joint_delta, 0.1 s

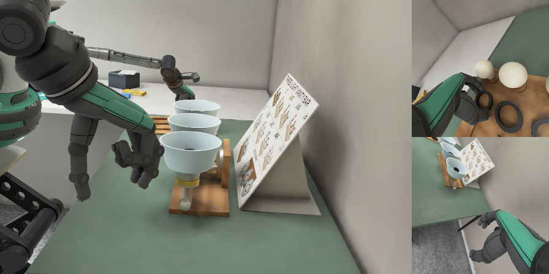R joints 111 100 -73 104 116 -83 -35, 424 -441 232, 1 -1 -100, 74 67 0, 62, tips 14 8 124, 23 85 125, 6 85 126, -10 40 66, -22 39 60. L joints 129 97 -123 88 54 -62 64, 453 672 23, -1 0 -100, -48 -88 0, 43, tips 15 -16 124, 24 -74 125, 6 -74 125, -10 -40 63, -21 -39 57. Torso joints 157. Base. Camera 534 -945 457, 0 95 -30, 100 2 6

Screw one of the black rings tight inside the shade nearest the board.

R500500500500500500500501t500500500i500500500m500500500r500500499l501500500 L505505517505502482487485t502478496i498513498m500512497r500500497l501499497 B500500500
